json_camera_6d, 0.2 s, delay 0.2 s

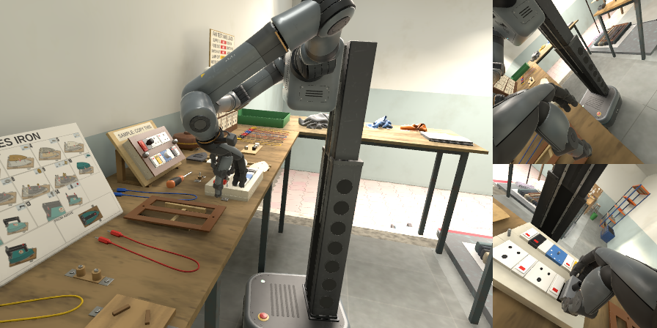R -84 22 1188, -5 95 30, 96 12 -25, 40, tips 17 16 123, 26 72 124, 6 72 124, -13 42 57. L -45 57 831, -6 95 30, -53 23 -81, 72, tips 17 -2 124, 28 -91 125, 6 -91 125, -13 -41 66. Base. Camera 463, 6 -95 -30
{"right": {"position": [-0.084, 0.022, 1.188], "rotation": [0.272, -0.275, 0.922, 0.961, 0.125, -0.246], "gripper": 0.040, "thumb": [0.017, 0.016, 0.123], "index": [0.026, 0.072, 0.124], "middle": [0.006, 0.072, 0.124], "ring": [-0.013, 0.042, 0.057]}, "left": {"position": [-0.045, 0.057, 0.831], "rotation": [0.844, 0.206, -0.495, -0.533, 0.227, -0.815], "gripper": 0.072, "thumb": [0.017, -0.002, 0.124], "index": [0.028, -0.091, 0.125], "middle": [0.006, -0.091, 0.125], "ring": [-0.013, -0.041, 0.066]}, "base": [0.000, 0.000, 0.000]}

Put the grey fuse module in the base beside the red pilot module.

{"right": {"position": [-0.084, 0.029, 1.190], "rotation": [0.283, -0.273, 0.919, 0.958, 0.128, -0.257], "gripper": 0.025, "thumb": [0.018, 0.035, 0.120], "index": [0.025, 0.063, 0.122], "middle": [0.006, 0.063, 0.122], "ring": [-0.013, 0.041, 0.057]}, "left": {"position": [-0.045, 0.057, 0.831], "rotation": [0.844, 0.206, -0.495, -0.533, 0.227, -0.815], "gripper": 0.073, "thumb": [0.017, -0.002, 0.124], "index": [0.027, -0.091, 0.125], "middle": [0.006, -0.091, 0.125], "ring": [-0.013, -0.041, 0.066]}, "base": [0.000, 0.000, 0.000]}
